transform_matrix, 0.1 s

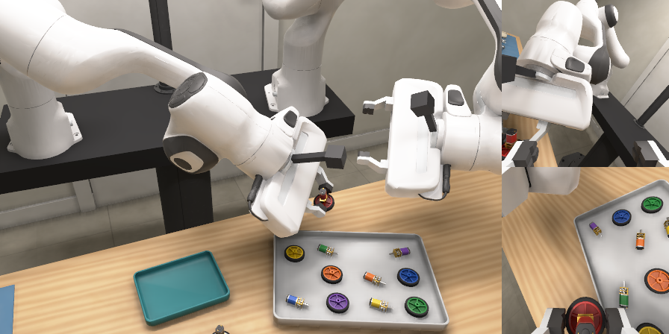R 681 148 92, 26 69 -68, 78 -56 -27, 33. L 651 232 184, -49 -87 -2, -78 43 45, 80. Camera 1209 -126 596, -77 22 -60, 28 96 0
right matrix: 0.570 0.779 0.261 0.681 0.455 -0.564 0.690 0.148 0.684 -0.275 -0.675 0.092; gripper: 0.033
left matrix: 0.388 -0.780 -0.491 0.651 -0.236 0.431 -0.871 0.232 0.891 0.454 -0.017 0.184; gripper: 0.080

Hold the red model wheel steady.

right matrix: 0.542 0.764 0.350 0.716 0.515 -0.631 0.580 0.178 0.664 -0.134 -0.735 0.073; gripper: 0.000
left matrix: 0.388 -0.781 -0.490 0.645 -0.238 0.429 -0.871 0.287 0.891 0.455 -0.019 0.196
